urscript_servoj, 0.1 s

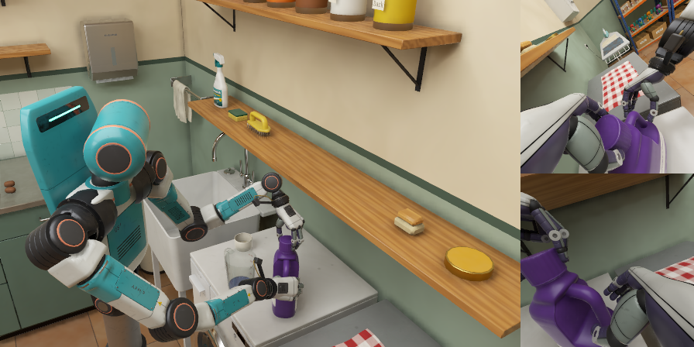R joints 38 -11 -81 55 5 -16 102, 422 360 170, -17 80 -57, 98 21 0, 51, tips 15 14 122, 21 81 123, 4 81 123, -12 81 120, -28 83 106. L joints 5 28 33 102 54 -98 -45, 404 439 274, -3 -2 -100, -87 50 2, 49, tips 17 -15 123, 25 -80 123, 7 -78 123, -8 -29 65, -17 -31 57. Torso joints 678. Camera 665 -872 1202, -24 86 -44, 96 27 0
servoj([0.6588, -0.1971, -1.4083, 0.9580, 0.0798, -0.2743, 1.7886]) # right
rq_move(115) # right
set_thumb([0.015, 0.014, 0.122]) # right
set_index([0.021, 0.081, 0.123]) # right
set_middle([0.004, 0.081, 0.123]) # right
set_ring([-0.012, 0.081, 0.120]) # right
set_little([-0.028, 0.083, 0.106]) # right
servoj([0.0870, 0.4872, 0.5754, 1.7765, 0.9340, -1.7044, -0.7801]) # left
rq_move(121) # left
set_thumb([0.017, -0.015, 0.123]) # left
set_index([0.025, -0.080, 0.123]) # left
set_middle([0.007, -0.078, 0.123]) # left
set_ring([-0.008, -0.029, 0.065]) # left
set_little([-0.017, -0.031, 0.057]) # left
set_torso([0.678])

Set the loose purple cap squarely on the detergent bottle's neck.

servoj([0.6541, -0.2306, -1.4103, 0.9041, 0.0526, -0.2540, 1.8090]) # right
rq_move(114) # right
set_index([0.021, 0.080, 0.123]) # right
servoj([0.0883, 0.4896, 0.5760, 1.7757, 0.9354, -1.7083, -0.7782]) # left
rq_move(161) # left
set_thumb([0.020, -0.059, 0.104]) # left
set_index([0.022, -0.054, 0.118]) # left
set_middle([0.006, -0.054, 0.114]) # left
set_ring([-0.008, -0.029, 0.063]) # left
set_little([-0.016, -0.031, 0.058]) # left
